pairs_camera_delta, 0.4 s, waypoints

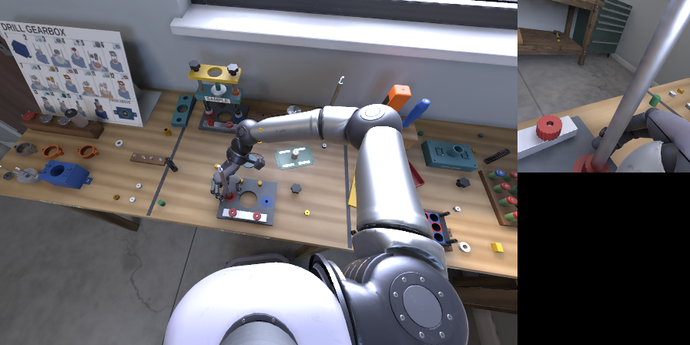R -88 68 622, 15 80 58, -95 29 -15, 35, tips 12 16 104, 20 63 105, 5 66 105, -8 34 55. Base. Head -6 63. Camera 616, 0 -45 -89

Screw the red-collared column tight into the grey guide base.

position x=-6 y=-19 z=-1 rotation rx=+0.0 ry=+0.4 rz=-0.2 grip=-5 thumb thumb_x=+1 thumb_y=+2 thumb_z=+0 index index_x=+0 index_y=-2 index_z=+0 middle middle_x=+0 middle_y=-4 middle_z=+1 ring ring_x=+0 ring_y=+0 ring_z=+0 | base forward=+0 left=+0 turn_left=+0.0 | head pan=+0.1 tilt=-0.2
